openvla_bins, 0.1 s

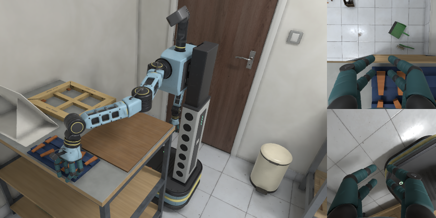R 88 189 2086, -8 84 53, 44 51 -74, 20, tips 19 -18 131, 19 18 131, -19 18 131, -19 -18 131. L -382 262 936, -23 94 27, -86 -32 39, 27, tips 19 21 131, 19 -22 131, -19 -22 131, -19 22 131. Base. Camera 1634, 8 -84 -53

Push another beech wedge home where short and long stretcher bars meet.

128 128 128 128 128 128 45 128 128 128 128 128 128 128 128 128 128 128 128 128 128 128 128 128 128 61 128 128 128 128 128 128 128 128 128 128 128 128 128 128 128
